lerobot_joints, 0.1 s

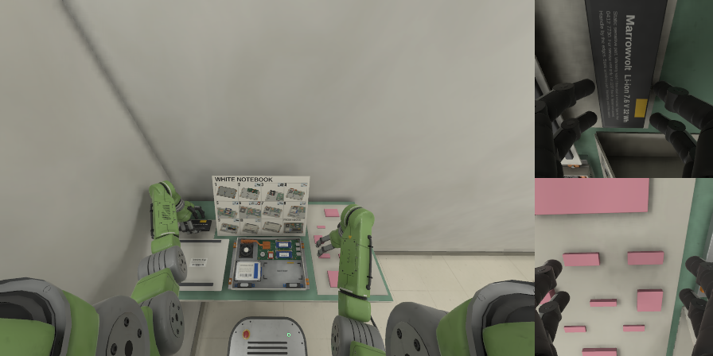R joints 15 -22 40 91 125 141 21, 397 -279 73, 0 0 -100, 0 100 0, 120, tips 18 -68 147, 18 68 147, -18 68 147, -18 -68 146. L joints 25 16 29 48 152 122 -66, 532 340 38, 0 -26 -97, 100 -1 0, 56, tips 18 36 147, 18 -36 146, -18 -36 146, -18 36 146. Torso joints 826. Base. Camera 113 1 822, 68 0 -74, 0 -100 0
{"right_j1.pos": 14.5, "right_j2.pos": -21.6, "right_j3.pos": 39.8, "right_j4.pos": 91.3, "right_j5.pos": 125.2, "right_j6.pos": 140.9, "right_j7.pos": 20.7, "right_grip.pos": 95, "right_thumb_x.pos": 18.3, "right_thumb_y.pos": -67.9, "right_thumb_z.pos": 146.6, "right_index_x.pos": 18.4, "right_index_y.pos": 68.2, "right_index_z.pos": 146.8, "right_middle_x.pos": -18.4, "right_middle_y.pos": 67.5, "right_middle_z.pos": 146.5, "right_ring_x.pos": -18.4, "right_ring_y.pos": -67.7, "right_ring_z.pos": 146.5, "left_j1.pos": 24.6, "left_j2.pos": 15.8, "left_j3.pos": 29.0, "left_j4.pos": 47.5, "left_j5.pos": 151.6, "left_j6.pos": 121.9, "left_j7.pos": -65.7, "left_grip.pos": 44, "left_thumb_x.pos": 18.4, "left_thumb_y.pos": 35.7, "left_thumb_z.pos": 146.6, "left_index_x.pos": 18.4, "left_index_y.pos": -35.9, "left_index_z.pos": 146.4, "left_middle_x.pos": -18.4, "left_middle_y.pos": -35.9, "left_middle_z.pos": 146.4, "left_ring_x.pos": -18.4, "left_ring_y.pos": 35.9, "left_ring_z.pos": 146.4, "t1.pos": 825.6, "forward.pos": 0.0, "left.pos": 0.0, "turn_left.pos": 0.0}

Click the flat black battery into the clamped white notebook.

{"right_j1.pos": 14.5, "right_j2.pos": -21.6, "right_j3.pos": 39.8, "right_j4.pos": 91.3, "right_j5.pos": 125.2, "right_j6.pos": 140.9, "right_j7.pos": 20.7, "right_grip.pos": 95, "right_thumb_x.pos": 18.3, "right_thumb_y.pos": -67.8, "right_thumb_z.pos": 146.7, "right_index_x.pos": 18.4, "right_index_y.pos": 68.1, "right_index_z.pos": 146.9, "right_middle_x.pos": -18.4, "right_middle_y.pos": 67.8, "right_middle_z.pos": 146.8, "right_ring_x.pos": -18.4, "right_ring_y.pos": -67.9, "right_ring_z.pos": 146.8, "left_j1.pos": 24.7, "left_j2.pos": 15.7, "left_j3.pos": 29.0, "left_j4.pos": 47.5, "left_j5.pos": 151.6, "left_j6.pos": 121.9, "left_j7.pos": -65.8, "left_grip.pos": 38, "left_thumb_x.pos": 18.4, "left_thumb_y.pos": 30.2, "left_thumb_z.pos": 146.6, "left_index_x.pos": 18.4, "left_index_y.pos": -30.4, "left_index_z.pos": 146.4, "left_middle_x.pos": -18.4, "left_middle_y.pos": -30.4, "left_middle_z.pos": 146.4, "left_ring_x.pos": -18.4, "left_ring_y.pos": 30.4, "left_ring_z.pos": 146.4, "t1.pos": 825.6, "forward.pos": 0.0, "left.pos": 0.0, "turn_left.pos": 0.0}
